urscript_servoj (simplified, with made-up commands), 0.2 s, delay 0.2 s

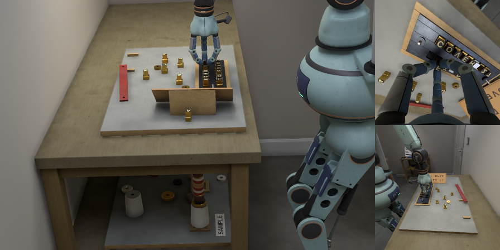R joints 8 25 124 2 26 -102, 394 -58 66, 1 0 -100, -3 100 0, 11, tips 0 -12 146, 12 7 147, -13 7 147. Torso joints 316. Base. Camera 390 1538 722, 4 -87 -49, -100 -2 -4
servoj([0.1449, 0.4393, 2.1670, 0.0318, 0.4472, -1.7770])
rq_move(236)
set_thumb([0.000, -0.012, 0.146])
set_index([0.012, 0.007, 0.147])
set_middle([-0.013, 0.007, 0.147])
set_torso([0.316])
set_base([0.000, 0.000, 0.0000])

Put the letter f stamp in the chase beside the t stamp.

servoj([0.1463, 0.4438, 2.1704, 0.0327, 0.4386, -1.7789])
rq_move(255)
set_thumb([0.000, -0.010, 0.145])
set_index([0.004, 0.005, 0.144])
set_middle([-0.004, 0.005, 0.143])
